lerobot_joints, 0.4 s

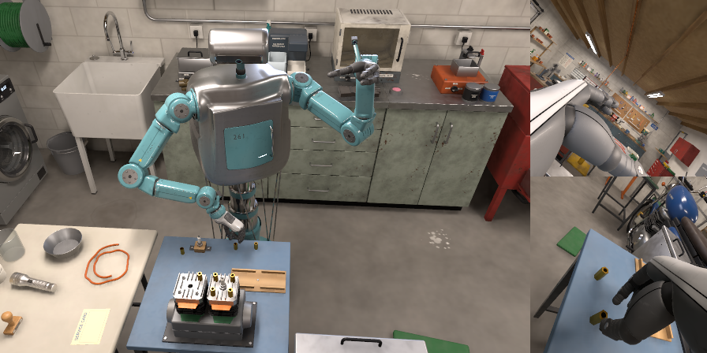R joints 17 49 -64 119 17 -46 27, 307 -132 818, 0 0 -100, 72 69 0, 14, tips 16 26 124, 15 67 125, 7 43 75. L joints 75 22 -4 108 56 -69 85, 512 151 1552, 27 -96 5, -92 -28 -27, 96, tips 15 12 123, 21 -106 124, 4 -106 125. Torso joints 392. Base. Camera 1383 -418 2015, -73 28 -62, 36 93 0
{"right_j1.pos": 17.4, "right_j2.pos": 48.8, "right_j3.pos": -63.6, "right_j4.pos": 119.2, "right_j5.pos": 16.7, "right_j6.pos": -45.9, "right_j7.pos": 27.2, "right_grip.pos": 14, "right_thumb_x.pos": 15.6, "right_thumb_y.pos": 26.4, "right_thumb_z.pos": 123.9, "right_index_x.pos": 15.3, "right_index_y.pos": 66.8, "right_index_z.pos": 125.1, "right_middle_x.pos": 6.6, "right_middle_y.pos": 43.4, "right_middle_z.pos": 74.5, "left_j1.pos": 74.7, "left_j2.pos": 22.0, "left_j3.pos": -4.5, "left_j4.pos": 107.6, "left_j5.pos": 55.7, "left_j6.pos": -68.6, "left_j7.pos": 85.4, "left_grip.pos": 100, "left_thumb_x.pos": 15.1, "left_thumb_y.pos": 11.9, "left_thumb_z.pos": 123.1, "left_index_x.pos": 21.2, "left_index_y.pos": -105.6, "left_index_z.pos": 124.3, "left_middle_x.pos": 4.1, "left_middle_y.pos": -106.1, "left_middle_z.pos": 125.3, "t1.pos": 392.5, "forward.pos": 0.0, "left.pos": 0.0, "turn_left.pos": 0.0}

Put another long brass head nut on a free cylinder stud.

{"right_j1.pos": 16.2, "right_j2.pos": 46.7, "right_j3.pos": -64.2, "right_j4.pos": 113.9, "right_j5.pos": 14.9, "right_j6.pos": -42.1, "right_j7.pos": 26.5, "right_grip.pos": 15, "right_thumb_x.pos": 14.7, "right_thumb_y.pos": 26.6, "right_thumb_z.pos": 124.7, "right_index_x.pos": 15.4, "right_index_y.pos": 67.6, "right_index_z.pos": 124.9, "right_middle_x.pos": 6.6, "right_middle_y.pos": 43.4, "right_middle_z.pos": 73.7, "left_j1.pos": 74.7, "left_j2.pos": 22.0, "left_j3.pos": -4.5, "left_j4.pos": 107.6, "left_j5.pos": 55.7, "left_j6.pos": -68.6, "left_j7.pos": 85.4, "left_grip.pos": 100, "left_thumb_x.pos": 15.1, "left_thumb_y.pos": 11.9, "left_thumb_z.pos": 123.1, "left_index_x.pos": 21.2, "left_index_y.pos": -105.6, "left_index_z.pos": 124.3, "left_middle_x.pos": 4.1, "left_middle_y.pos": -106.1, "left_middle_z.pos": 125.3, "t1.pos": 392.5, "forward.pos": -0.1, "left.pos": 0.1, "turn_left.pos": 0.0}
